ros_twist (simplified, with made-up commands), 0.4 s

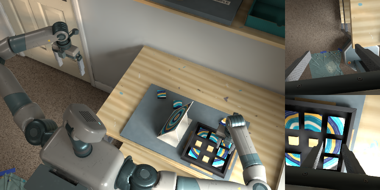R 526 -470 77, 0 0 -100, -2 -100 0, 54. L 480 394 301, 0 0 -100, 0 -100 0, 128. Base. Camera -303 -448 1578, 51 28 -82, 46 -89 -1

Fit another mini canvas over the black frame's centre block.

right_twist: {linear: {x: 0.178, y: 0.045, z: 0.003}, angular: {x: 0.01, y: 0.01, z: -0.40}}
right_gripper: {position: 0.068}
left_twist: {linear: {x: 0.001, y: 0.000, z: 0.000}, angular: {x: 0.00, y: 0.00, z: 0.00}}
left_gripper: {position: 0.128}
cmd_vel: {linear: {x: 0.000, y: 0.000}, angular: {z: 0.000}}
